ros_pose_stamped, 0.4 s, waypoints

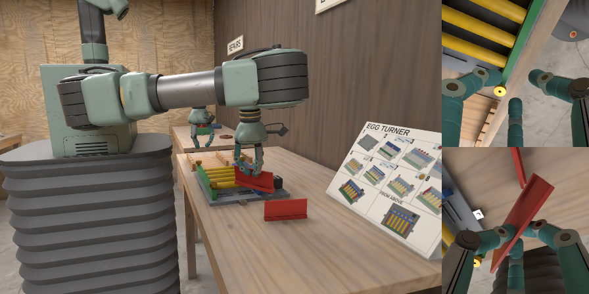R 432 -78 151, 7 8 -99, -79 -60 -11, 8, tips 0 -8 146, 12 8 147, -12 8 147. L 338 302 163, 0 0 -100, -60 -80 -1, 35, tips 0 26 147, 22 -13 147, -22 -13 146. Base. Camera 170 -808 387, 22 95 -21, 97 -23 -2
right_pose: {position: {x: 0.4321, y: -0.0784, z: 0.1509}, orientation: {x: -0.894, y: 0.445, z: -0.016, w: 0.052}}
right_gripper: {position: 0.0081}
right_thumb: {thumb_x: 0.0000, thumb_y: -0.0079, thumb_z: 0.1458}
right_index: {index_x: 0.0120, index_y: 0.0076, index_z: 0.1467}
right_middle: {middle_x: -0.0115, middle_y: 0.0079, middle_z: 0.1465}
left_pose: {position: {x: 0.3380, y: 0.3018, z: 0.1629}, orientation: {x: -0.950, y: 0.314, z: -0.001, w: 0.003}}
left_gripper: {position: 0.0354}
left_thumb: {thumb_x: 0.0000, thumb_y: 0.0258, thumb_z: 0.1466}
left_index: {index_x: 0.0219, index_y: -0.0132, index_z: 0.1466}
left_middle: {middle_x: -0.0223, middle_y: -0.0129, middle_z: 0.1462}
base: {forward: 0.0000, left: 0.0000, turn_left: 0.000}

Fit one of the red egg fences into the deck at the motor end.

right_pose: {position: {x: 0.4351, y: 0.0375, z: 0.1287}, orientation: {x: -0.975, y: 0.193, z: -0.004, w: 0.109}}
right_gripper: {position: 0.0000}
right_thumb: {thumb_x: 0.0000, thumb_y: 0.0063, thumb_z: 0.1373}
right_index: {index_x: 0.0071, index_y: -0.0025, index_z: 0.1422}
right_middle: {middle_x: -0.0055, middle_y: -0.0016, middle_z: 0.1417}
left_pose: {position: {x: 0.3378, y: 0.3018, z: 0.1629}, orientation: {x: -0.950, y: 0.314, z: -0.001, w: 0.003}}
left_gripper: {position: 0.0358}
left_thumb: {thumb_x: 0.0000, thumb_y: 0.0256, thumb_z: 0.1467}
left_index: {index_x: 0.0226, index_y: -0.0136, index_z: 0.1466}
left_middle: {middle_x: -0.0222, middle_y: -0.0128, middle_z: 0.1462}
